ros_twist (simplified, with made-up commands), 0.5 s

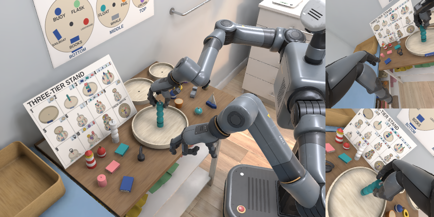R 601 124 152, -1 -1 -100, 98 -19 -1, 28, tips 17 23 123, 25 68 124, 6 68 124, -13 41 58. L 422 436 264, 0 0 -100, -100 0 0, 96, tips 17 13 122, 29 -106 123, 6 -107 125, -13 -40 67. Base. Camera 393 1018 970, 16 -72 -68, -98 -21 0

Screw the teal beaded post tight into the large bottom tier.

right_twist: {linear: {x: -0.004, y: -0.001, z: 0.000}, angular: {x: 0.02, y: 0.00, z: 2.10}}
right_gripper: {position: 0.026}
right_thumb: {thumb_x: 0.000, thumb_y: 0.000, thumb_z: 0.000}
right_index: {index_x: 0.000, index_y: 0.000, index_z: 0.000}
right_middle: {middle_x: 0.000, middle_y: 0.000, middle_z: 0.000}
right_ring: {ring_x: 0.000, ring_y: 0.000, ring_z: 0.000}
left_twist: {linear: {x: 0.000, y: 0.000, z: 0.000}, angular: {x: 0.00, y: 0.00, z: 0.00}}
left_gripper: {position: 0.096}
left_thumb: {thumb_x: 0.000, thumb_y: 0.000, thumb_z: 0.000}
left_index: {index_x: 0.000, index_y: 0.000, index_z: 0.000}
left_middle: {middle_x: 0.000, middle_y: 0.000, middle_z: 0.000}
left_ring: {ring_x: 0.000, ring_y: 0.000, ring_z: 0.000}
cmd_vel: {linear: {x: 0.000, y: 0.000}, angular: {z: 0.000}}
